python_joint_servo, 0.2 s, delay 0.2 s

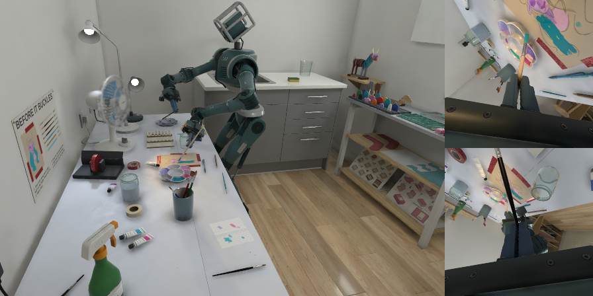R joints 71 -12 -74 57 -83 56 -88, 449 275 205, -14 76 -63, -63 -56 -53, 3. L joints 30 74 -61 111 7 -92 -22, 407 534 103, 33 81 -49, -82 -1 -58, 7. Torso joints 370. Base. Camera 572 1831 685, -23 -88 -42, -97 23 3
right.servo_j([1.243, -0.208, -1.285, 0.994, -1.456, 0.979, -1.536])
right.gripper.move(0.003)
left.servo_j([0.520, 1.293, -1.059, 1.944, 0.127, -1.613, -0.391])
left.gripper.move(0.007)
torso.move(0.370)
base.move(0.000, 0.000, 0.000)

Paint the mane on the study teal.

right.gripper.move(0.000)
left.servo_j([0.464, 1.271, -1.090, 1.952, 0.077, -1.628, -0.320])
left.gripper.move(0.000)
